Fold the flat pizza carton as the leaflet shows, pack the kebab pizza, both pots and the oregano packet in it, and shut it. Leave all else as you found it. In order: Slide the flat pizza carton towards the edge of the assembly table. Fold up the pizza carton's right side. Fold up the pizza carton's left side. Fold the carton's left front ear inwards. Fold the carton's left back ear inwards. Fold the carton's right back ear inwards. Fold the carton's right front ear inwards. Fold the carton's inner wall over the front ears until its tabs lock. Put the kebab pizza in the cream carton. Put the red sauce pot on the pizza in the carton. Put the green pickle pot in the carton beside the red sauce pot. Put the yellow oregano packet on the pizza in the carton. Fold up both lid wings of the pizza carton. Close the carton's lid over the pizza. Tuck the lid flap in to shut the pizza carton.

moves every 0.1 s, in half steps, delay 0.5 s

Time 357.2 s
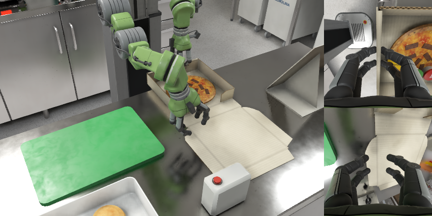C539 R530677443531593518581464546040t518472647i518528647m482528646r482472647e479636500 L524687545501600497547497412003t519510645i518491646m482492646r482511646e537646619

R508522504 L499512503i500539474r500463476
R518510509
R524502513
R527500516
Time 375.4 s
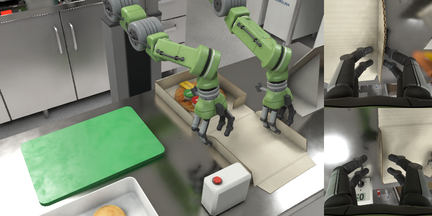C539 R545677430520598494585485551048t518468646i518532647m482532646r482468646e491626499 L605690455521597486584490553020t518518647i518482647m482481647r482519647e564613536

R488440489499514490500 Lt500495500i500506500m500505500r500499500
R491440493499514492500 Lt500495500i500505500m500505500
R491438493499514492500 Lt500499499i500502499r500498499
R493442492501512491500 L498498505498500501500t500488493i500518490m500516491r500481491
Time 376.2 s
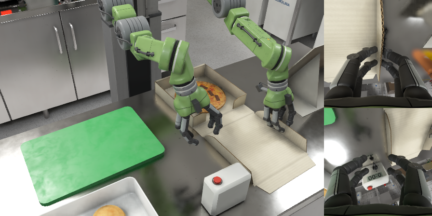C539 R534659417535593490589470534048t518468646i518532647m482532646r482468646e481621491 L605690455522596485584490553001t518509647i518492648m482493647r482512647e564615536

L490460520473498484500
L486458522470500481500t500471481
L486460522469500479500
L485460524469500479500
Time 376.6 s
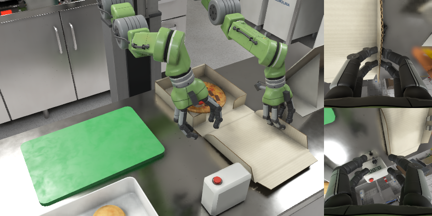C539 R534655415538592489589467530048t518468646i518532647m482532646r482468646e481620491 L605687456526594478584490554000t518506646i518494646m482496645r482508646e562624541

L484462527470500481500
L485464529470500481500
L483468529469500479500
L481470530467500480500
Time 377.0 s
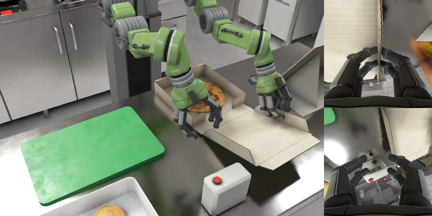C539 R534655416538592489589467530048t518468646i518532647m482532646r482468646e481621490 L603678459538582458582491557000t518506646i518494646m482495645r482508646e554643558

L480472533467500480500
L480476533469498479500
L480480534469498479500
L478484535468500481500
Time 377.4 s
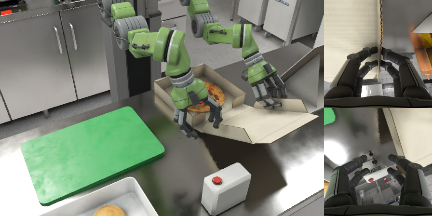C539 R534655416538592489589467530048t518468646i518532647m482532646r482468646e481621490 L600671464547568444581492558000t518506646i518494646m482496645r482508646e549651568

L478484535468500481500
L479488537467500480500
L477490538467500480500
L477494538467500480500
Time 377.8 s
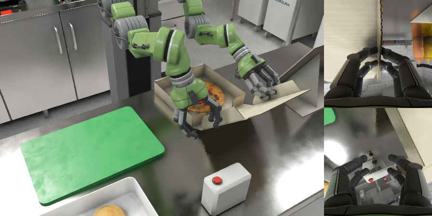C539 R534655416538592489589467530048t518468646i518532647m482532646r482468646e481621490 L596664471557543430579493561000t518506646i518494646m482495645r482508646e542662586

L477496538469500479500
L482500527478500484500
L489500512487500492500
hold
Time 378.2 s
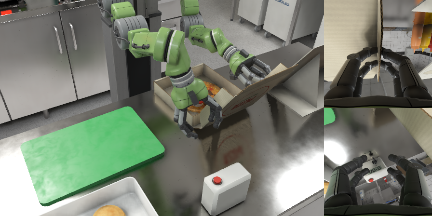C539 R534655416538592489589467530048t518468646i518532647m482532646r482468646e481621490 L592660478561518423579497562000t518506646i518494646m482495645r482508646e538667600

hold
R502498506502500499500 L500500500500500500500
R518496521506496498500 L501500502
R537494538510492499500 Lt500471480m500536472
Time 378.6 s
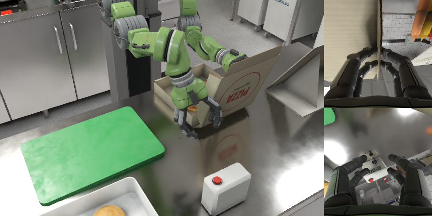C539 R534655416538592489589467530048t518468646i518532647m482532646r482468646e481621490 L588659483562499421579498562000t518506646i518494646m482495645r482508646e536670607

R546492548513490500500
R547492549515490499500
R536494549516486499500
R523494549517482500500 Lt500477487i500533479m500529481r500469481
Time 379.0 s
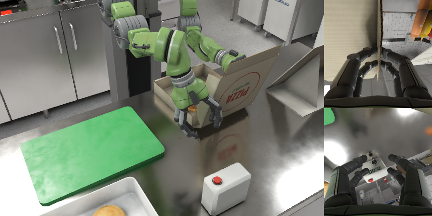C539 R535655417538592491589466531048t518468646i518532647m482532646r482468646e482620490 L588659483562498421579498562000t518506646i518494646m482495645r482508646e536671608

R508496546516480503500 Lt500492496i500512494m500511495r500488495
R497498539513480502500 Lt500501500i500500501m500499500r500501500
R495498527509486501500 Lt500501500i500499500
L496496506t500501500i500499500m500499500r500501500
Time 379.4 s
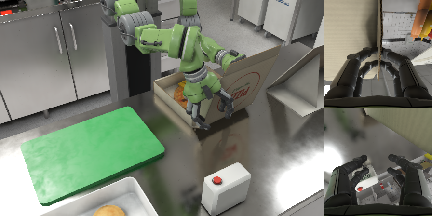C539 R544654426539592502587463533048t518468646i518532647m482532646r482468646e485618491 L588659483562498421579498562000t518506645i518494646m482495645r482508645e536671608

L476484529t500501499i500498499m500498499r500501499
L463476557502500499500t500505499i500493499m500493500r500505499
L486488575515504499500t500512500i500488500m500487501r500512500
R494496508500498500500 L521506578529506498500t500516500i500485500m500485501r500514500
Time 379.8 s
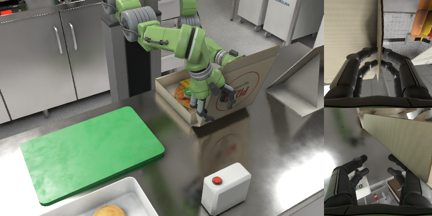C539 R545653435536591518582460541048t518468646i518532647m482532646r482468646e487613491 L588659483562498421579498562001t518509646i518492647m482493646r482510646e536671608

R483496529498488501500 L538516578535508496500t500510501i500489501m500488501r500509501
R470492553497480499500 L538520574535510496500
R460488567494484496500 L529516564534510495500
R455480571489492493500i500501500 L516514552536510494500m500498500r500501500
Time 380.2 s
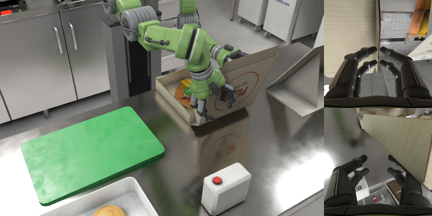C539 R545653435536591518582460541048t518468646i518532647m482532646r482468646e488613491 L584657492561502421579495561013t518515646i518486646m482487646r482516646e534669618

R452482574487498492500 L504510537535510492500i500499500r500501500
R450484576484500491500 L499506528535510490500t500501500
R450490576480500490500 L497506522534510488500i500499500m500499500r500501500
R452498576475500490500 L496506520534512488500t500501500i500499500m500499500r500501500
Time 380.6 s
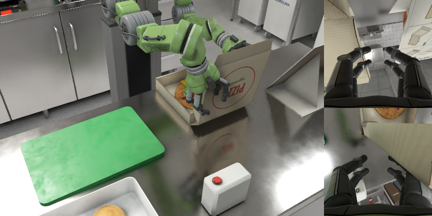C539 R542652442535592520577460549048t518468646i518532647m482532646r482468646e486618493 L591661506556519420582481553034t518525647i518476647m482476647r482524647e530665627

R454508575478500491500 L496506518534510488500i500499500r500501500
R456516575481500494500i500499500 L494506519536510488500t500501500i500499500m500499500r500501500
R457526572482500498500 L491506518536510488500i500499500r500501500
R460536567485502501500 L491504518535510490500t500501500i500499500m500499500r500501500
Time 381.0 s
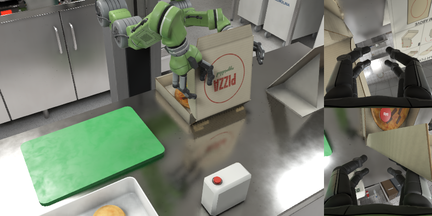C539 R532649457541591509574461555048t518468646i518532647m482532646r482468646e478629508 L592663513552535422584463540035t518526647i518475647m482474647r482525647e527661630

R464542561489502506500 L491502518535510490500i500499500r500501500
R468546555495504510500 L489502518534510488500t500502500i500497500m500498500r500503500
R472550548500504513500i500498500 L488502519534512488500t500503500m500497500
R476552542503502514500 L484500522533514491500t500502500
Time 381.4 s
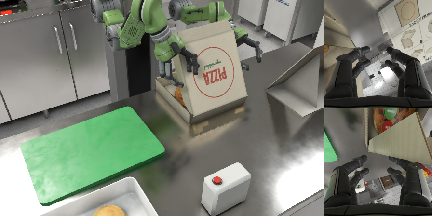C539 R523650472546588494572466560049t518468646i518533647m482532646r482468646e468643526 L591665517550550429582448522037t518527647i518474647m482473647r482526647e527659628

R482554534505502515500 L479498526530520494500t500506500i500493500m500493500r500507500
R486554528506502517500 L476498529528524495500t500502500i500498500m500498500r500502500
R489550523503502516500 L475494532526526495500t500506500i500493500m500493500r500507500
R491542518503502514500 L475492532527526497500t500502500i500498500m500498500r500502500e500492500
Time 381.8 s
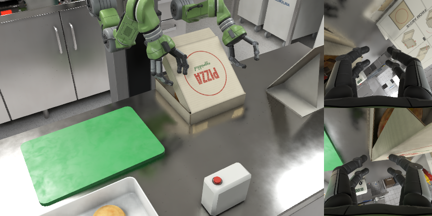C539 R515661485541590486576475560048t518468646i518532647m482532646r482468646e460655544 L588667522550563441578437498042t518529647i518471647m482471647r482529647e530657625

R495524510 L473490533528524496500t500507500i500493500m500493500r500507500e502498495
R498508505 L471488533528524496500t500502500i500498500m500498500r500502500e506500492
L471490531527526497500t500507500i500493500m500493500r500507500e507500489
L469490528527526497500t500502500i500497500m500497500r500503500e508498487
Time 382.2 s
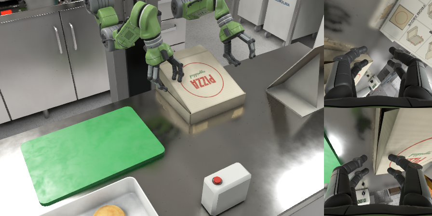C539 R512671490532594489579480558047t518468646i518531647m482532646r482468646e458657549 L584667527545572447573436476049t518533647i518467647m482467647r482533647e530655625

Ri500501500 L467492522528526496500t500507500i500493500m500493500r500507500e510492486
L462492513527524497500t500502500i500497500m500497500r500503500
L441492501520518502500t500507500i500493500m500493500r500507500
L416492491513512508500t500511500i500489500m500489500r500511500
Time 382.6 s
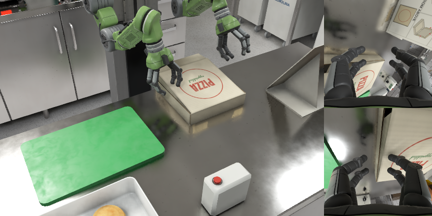C539 R511675492527596489580483557047t518468646i518531647m482532646r482468646e457658552 L578665535537581455563443448061t518539647i518462647m482461647r482538647e530654624

L403494476510508509500t500515500i500484500m500485500r500516500
Re500502500 L401496464508506510500t500516500i500483500m500483500r500517500e515482463
L401496458506504511500t500513499i500486499m500485499r500514499
R500500500 L405496459506504511500t500510499e503486446
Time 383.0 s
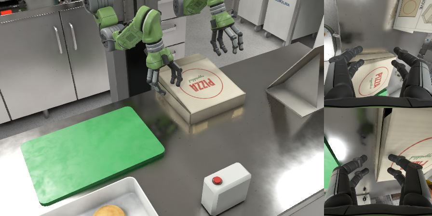C539 R511675492527596489580483557047t518468646i518532647m482532646r482468646e457658552 L571664538532587464552452430071t518544647i518456647m482456647r482544647e532652622

L418496465506504511500t500505500m500496500
L438498473503502509500t500501500m500499500r500502500
L464498487i500499500
hold
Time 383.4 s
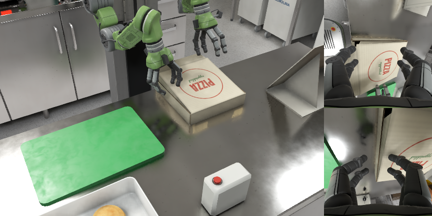C539 R511675492527596489580484557048t518468646i518532647m482532646r482468646e457658552 L548662531524592469551460423112t518564647i518436647m482436647r482564647e535646616

hold
hold
hold
hold
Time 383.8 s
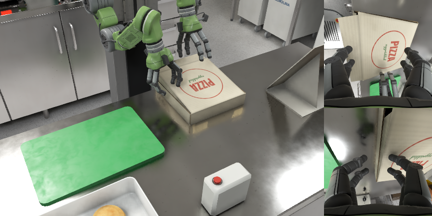C539 R511676492527596489580483557048t518468646i518532647m482532646r482468646e457658551 L535662525519594471552466421120t518568647i518433646m482432647r482568646e535644608

L489522499508506504500
L480542498514512510500
L482548498516510509500
R502494499500502500500 L491542499513504508500
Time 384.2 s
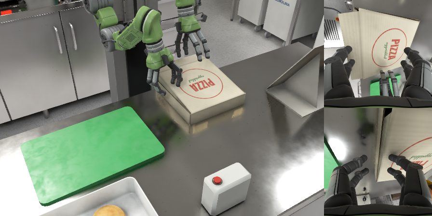C539 R511675492527596489580483557048t518468646i518532647m482532646r482468646e457658551 L535662526519594471552466422120t518568646i518432646m482432647r482568647e535644608

R523468492501508502500 L497538499511500507500
R547444484501512504500 L500536500509500507500
R570458469502508506500 L501522502
R585488458503504509500 L501508502
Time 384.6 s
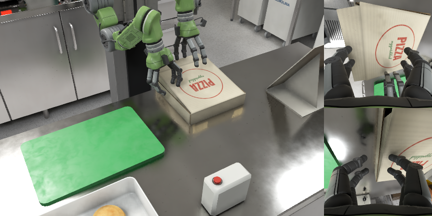C539 R511675492527596489580483557048t518468646i518532647m482532646r482468646e457658551 L532669525513597478548475416120t518568646i518432646m482432647r482568647e534644607

R593506451503502509500 L501502502500500500500
R592510449503502509500
R590508450503502509500 L499506503497500499500
R590510450501502510500 L498510505495500498500
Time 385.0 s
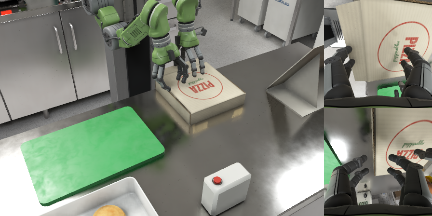C539 R517668489525596489584485553048t518468646i518532647m482532646r482468646e461654547 L531676525508598485549482415120t518568646i518432646m482432647r482568647e534645605

R590518454503500508500 L498514505494500496500
R586528462504500505500 L498520505
R565542473503500503500 L498522505495500498500
R542552486502500499500 L496522506m500499500
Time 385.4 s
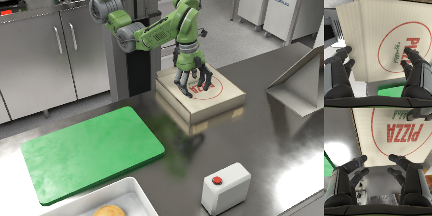C539 R539670477515598492586491551048t518468646i518532647m482532646r482468646e482646530 L532677525508598484549482415121t518568646i518431646m482432646r482568647e534645605

R518552498 L493518511i500500501
R501542508 L491516516499500498500
R490528514 L489512518499500498500
R487514517 L491504516499500498500
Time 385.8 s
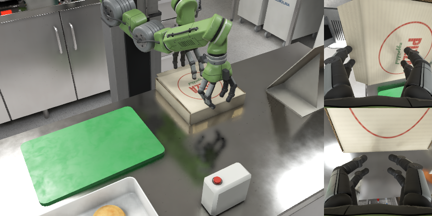C539 R556676469509599496586494550048t518468646i518532647m482532646r482468646e496639520 L531679525510598482549479415120t518568646i518432646m482432646r482568647e535648607

R492504513 L498498505497500497500i500501500
L504494492492500496500
L506488487487500494500
L506484487484500491500
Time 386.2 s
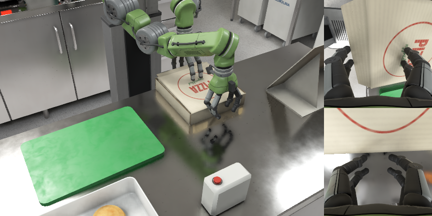C539 R558685470510599496586493550048t518468646i518532647m482532646r482468646e496643521 L530682528510598482549480415121t518568646i518431647m482431646r482568647e535649610

R497500503 L507482489487500492500m500502501
L506480487492500496500
L507482485i500507502m500506502
Rt501500501i500499500 L509482482503500501500i500509503m500509503
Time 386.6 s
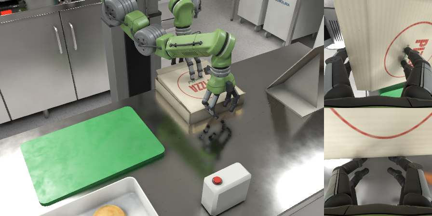C539 R557685471510599496586493550048t518468646i518532647m482532646r482468646e495644523 L530681527512597478548474416122t518568646i518430646m482430646r482569647e535650611

Re495470504 L510484480508500504500i500511504m500511504
L511486477508500506500i500513504m500513504
L513490476508500504500i500513504m500513504
L514492478506500504500i500511503m500511503
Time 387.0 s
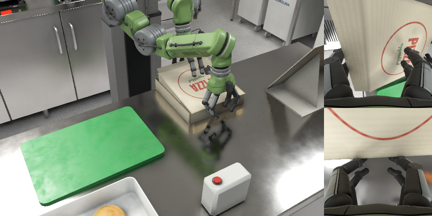C539 R557685471510599495586493550048t518468646i518532647m482532646r482468646e495644522 L532678525515595472547468418126t518568646i518425644m482425644r482569647e535650611

Re495470504 L512498481505500502500m500508503
Rt500500499 L511502482505498502500i500506502r500499500
L507502489t500499501m500504502
L502500495503500501500t500498501i500502501m500503501r500498501
